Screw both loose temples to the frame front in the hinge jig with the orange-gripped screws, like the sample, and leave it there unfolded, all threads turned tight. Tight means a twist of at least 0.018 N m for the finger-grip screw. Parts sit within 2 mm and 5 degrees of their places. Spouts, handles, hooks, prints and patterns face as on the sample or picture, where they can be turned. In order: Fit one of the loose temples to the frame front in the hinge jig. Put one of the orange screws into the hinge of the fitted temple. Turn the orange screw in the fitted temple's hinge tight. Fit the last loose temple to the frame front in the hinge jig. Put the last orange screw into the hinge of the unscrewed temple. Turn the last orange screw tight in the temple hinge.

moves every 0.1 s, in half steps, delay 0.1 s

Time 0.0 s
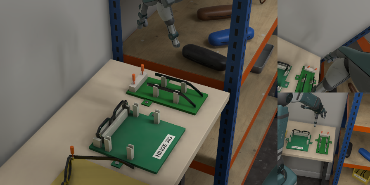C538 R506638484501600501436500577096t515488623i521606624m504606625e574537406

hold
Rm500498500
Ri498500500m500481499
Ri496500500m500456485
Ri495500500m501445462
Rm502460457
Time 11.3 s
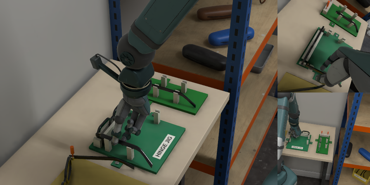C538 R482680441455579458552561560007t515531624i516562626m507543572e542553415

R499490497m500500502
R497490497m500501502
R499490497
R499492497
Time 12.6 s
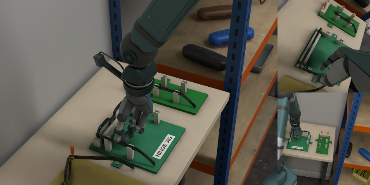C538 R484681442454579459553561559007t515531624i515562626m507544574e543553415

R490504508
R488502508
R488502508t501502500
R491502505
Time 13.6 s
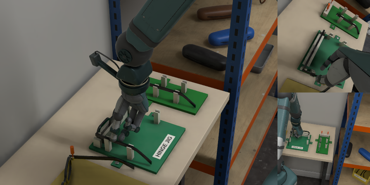C538 R481681444454579459553561559008t514530624i515563626m507544574e541555417

R499492502502496501500
R500482504503488503500
R501474512506482505500t499499501
R503474523507474508500t498498501
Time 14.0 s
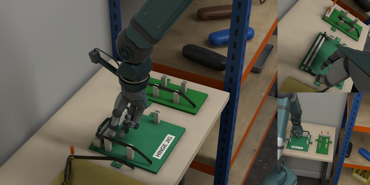C538 R481678446456579457547561564008t517531624i516564626m507544574e543553416

R505476533512468508500
R506484545514466508500
R509490552515466507500
R509492557516466507500
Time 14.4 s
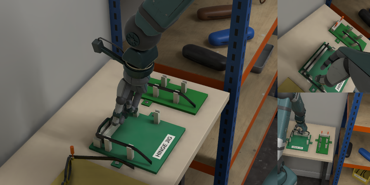C538 R483675453461580455529558576010t515529625i516564626m507544574e546551417

R509492557517466506500
R509494557520466505500
R510494555520466505500
R509494552521466503500
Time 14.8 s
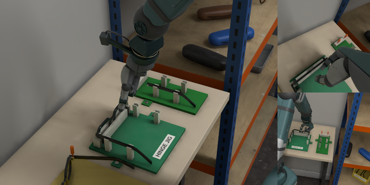C538 R485673466470585457503546589010t515529625i516564626m507544574e549552422

R509494552520466500500
R509494552521468498500
R507494552522468499500
R508494550522468499500
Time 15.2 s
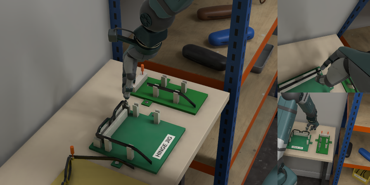C538 R487672477480591464481532593010t515529625i516564626m507544574e550553426

R508494550523468497500
R508494550522468495500
R509494548522470495500
R507494547524470496500
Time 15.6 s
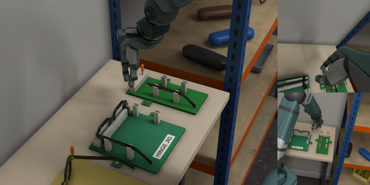C538 R488671488490596476461518590010t515529625i516564626m507544574e551554429

R508494545525470494500
R507498543523470493500
R507504538524472491500
R506510529521474492500
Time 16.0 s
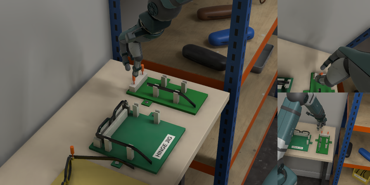C538 R490671497498600492442506582010t515529625i516564626m507544574e552556431

R504514520519478493500
R502514510513484495500
R501514503508490497500
hold
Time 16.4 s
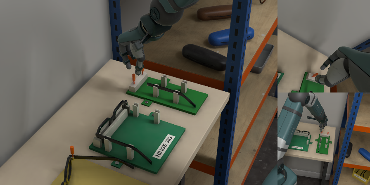C538 R490674500503600502433500574010t515529625i516564626m507544574e551558433

hold
R500500500
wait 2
R500506500
R500512500
R500520500
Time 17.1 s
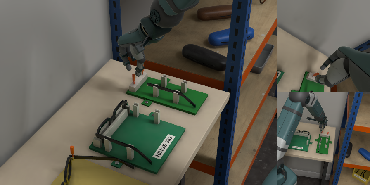C538 R490675500503600502433500574010t515529625i516564626m507544574e550559434

R500522500
R500520500
R500512500
hold
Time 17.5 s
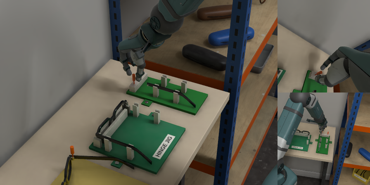C538 R490679500503600502433500574010t515529625i516564626m507544574e549561435

R500502500
hold
hold
Rt500506500i500494500
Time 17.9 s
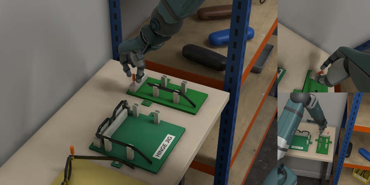C538 R490679500503600502433500574010t515529625i516564626m507544574e549561435

hold
Rt500506500i501493500
Rt500506500i501493500
Rt500506500i501493500
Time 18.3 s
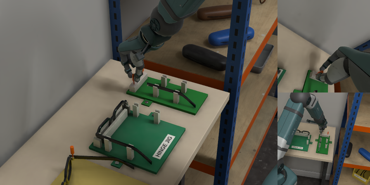C538 R490679500503600502433500574000t515536625i516557626m507544574e549561435

Rt500502499
Rt500505498i501493497
Rt501510496i502491496m500500497
Rt501514495i501491496
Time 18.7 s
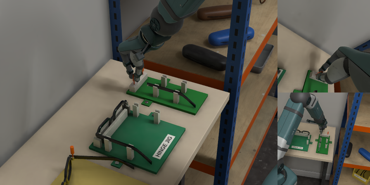C538 R490679500502600502433500574000t515535625i517552626m507544573e549561435

R500498500i501492496m500500497
R500492500t502513496i501493497m500500497
R502482501i501493497m500500497
R501470498
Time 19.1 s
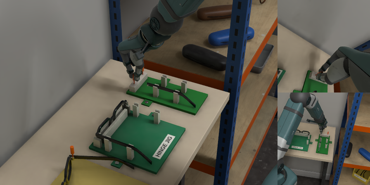C538 R490678500502600502433500574000t515535625i517552626m507544569e549560435

R498460490500498500500i501493497m500500497
R491458476500496500500
R482462457500492500500i501493497m500500497
R474470436500490500500
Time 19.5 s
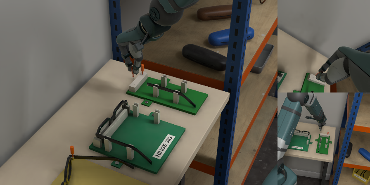C538 R489670496502600502430500572000t515535625i517552626m507544566e552555429

R466484414499486502500i501493497m500500497
R462494399497484501500
R459498393497482501500
R457498392497480501500m500501499
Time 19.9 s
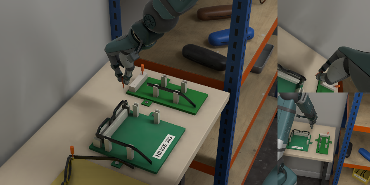C538 R482667476501600502423500563000t515535625i517552626m507544563e551550420

R457498392497480501500
R458498395497480501500
R464504406497482501500
R469512422497486501500
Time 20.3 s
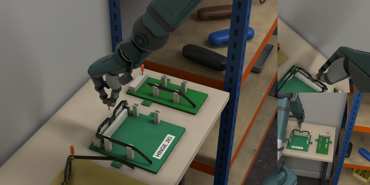C538 R474667456501600501415500552000t515535625i517552626m507545563e549548413

R478516446497490501500
R486518467
R494514484
R496510494500498500500
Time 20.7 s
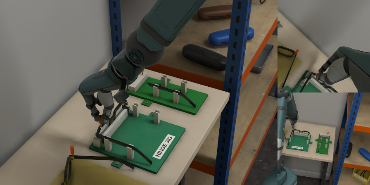C538 R471670448500600500412500548000t515535625i517552626m507545563e547549411

hold
hold
Rt503514496i501494497
hold
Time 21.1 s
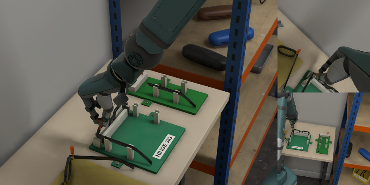C538 R471671448500600500412500547000t515535625i517552626m507545563e546549411

hold
R500502500
hold
R500502500
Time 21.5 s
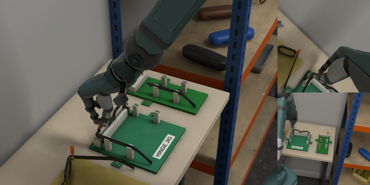C538 R471671448500600500412500547000t515535625i517552626m507545563e546550411

R498502499
R500504500
R500506500
R500506500
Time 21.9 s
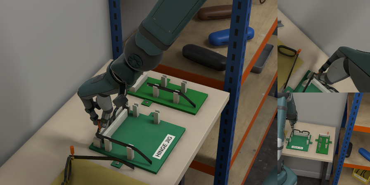C538 R471672448500600500412500547000t515535625i517552626m507545563e545550411

R500504500
hold
hold
hold
Rt504519494i502491496
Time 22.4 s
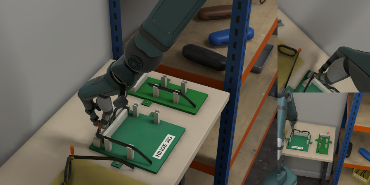C538 R471673448500600500412500547000t515535625i517552626m507545563e545550412

R500502500t504519493i502490496
R500504500t503518494i502490496
R500504500i501490495
hold
